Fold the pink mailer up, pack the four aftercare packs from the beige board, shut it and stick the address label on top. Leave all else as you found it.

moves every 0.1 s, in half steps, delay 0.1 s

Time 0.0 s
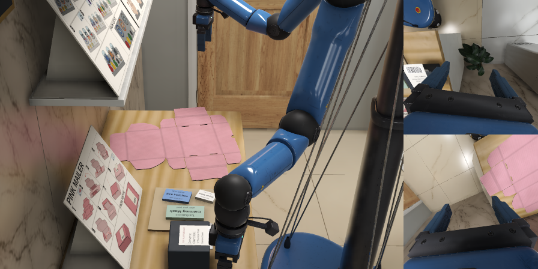C533 R505706735500600500475500403094e571670697 L517729460500600500475500403094e562673526

hold
B500497502
B499490508
R501500502 L501498502 B498481516
B497472524
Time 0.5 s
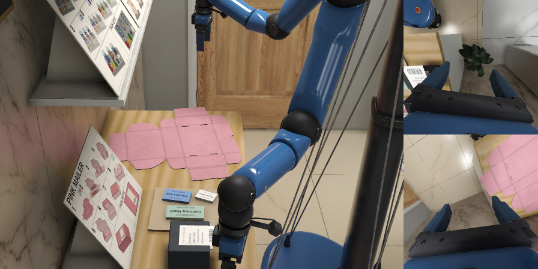C533 R503705735500600500477500403094e570670698 L521730460500600500477500403094e564673527

B496463530
B495456536
B495450540
B496447544
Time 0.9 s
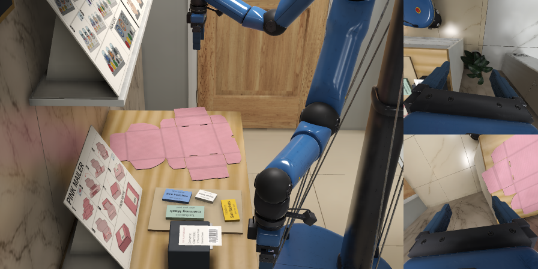C533 R497705740500600500488500401094e567670711 L546729469500600500488500401094e581673541

B496445546
B496444546
B495445545
B495448543
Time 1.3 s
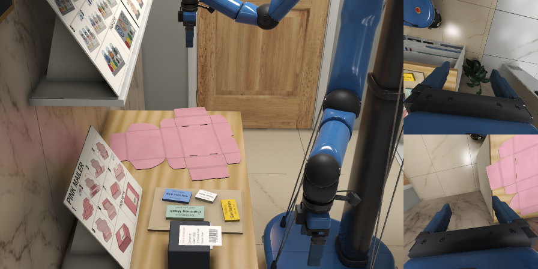C533 R489705745500600500501500400094e563670723 L570729482500600500501500400094e595673555

B496453539
B497459534
B497467528
B497476521
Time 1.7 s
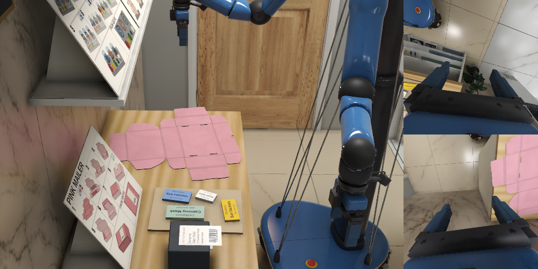C533 R481706748500600500512500401094e557670735 L592729496500600500512500401094e609673572

B498485513
hold
hold
hold
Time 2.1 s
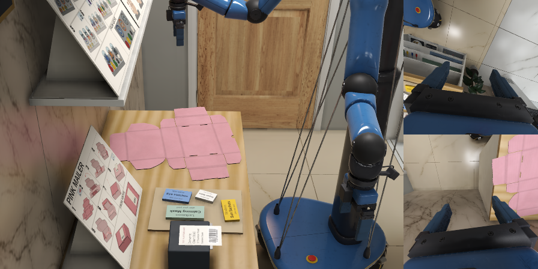C533 R478706749500600500515500401094e554670739 L598729500500600500515500401094e613673578

hold
hold
hold
R503508489498500501476 L465496544501500502476
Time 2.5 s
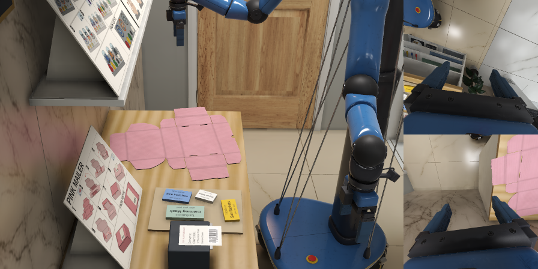C533 R478706748500600500515500401094e554670739 L598729500500600500515500401094e613673578

R508514473497500504500 L428496585
R509516466 L415496599500500504500
R507516467499500503500 L415494599
R507518467497498504500 L416496601502500504500
